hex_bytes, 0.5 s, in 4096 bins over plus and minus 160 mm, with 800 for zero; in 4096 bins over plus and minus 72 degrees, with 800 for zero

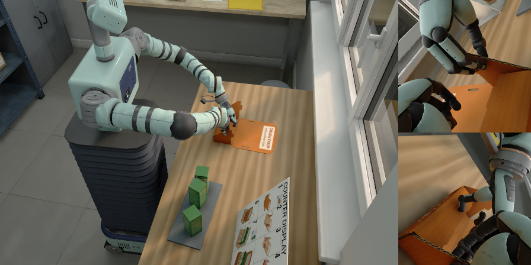R 98 1084 1062, 17 99 -5, 27 0 96, 4, tips 12 28 104, 18 44 104, 5 45 105. L 120 1111 1136, 11 99 -13, -62 17 77, 34, tips 14 -7 91, 13 -70 91, 5 -37 63. Base. Camera 1161, -1 71 70, 100 2 0

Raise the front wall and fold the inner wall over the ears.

8C28796887D2827A449457FE79D80C7FF8A580B7F38A17FF8178197F48008228D19BD7FC7E57FD800800800800800800800800800
